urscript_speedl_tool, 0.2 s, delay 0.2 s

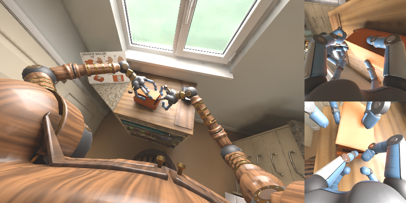R 61 728 495, -70 66 27, 68 53 50, 15, tips 0 0 179, 34 0 132, 0 35 132, -35 0 132. L -23 670 510, 62 75 -25, -76 49 -43, 103, tips 0 61 179, 62 0 179, 0 -62 179, -62 0 179. Base. Camera 816, 0 84 54, 100 0 0

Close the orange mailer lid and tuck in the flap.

speedl(in_tool([0.000, 0.000, 0.000, 0.00, 0.00, 0.00]), a=5) # right
rq_move(254) # right
set_thumb([0.000, 0.000, 0.000]) # right
set_index([0.000, 0.000, 0.000]) # right
set_middle([0.000, 0.000, 0.000]) # right
set_ring([0.000, 0.000, 0.000]) # right
speedl(in_tool([-0.003, -0.014, -0.004, -0.12, 0.12, -0.06]), a=5) # left
rq_move(122) # left
set_thumb([0.000, 0.000, 0.000]) # left
set_index([0.000, 0.000, 0.000]) # left
set_middle([0.000, 0.000, 0.000]) # left
set_ring([0.000, 0.000, 0.000]) # left
set_base([0.000, 0.000, 0.00])
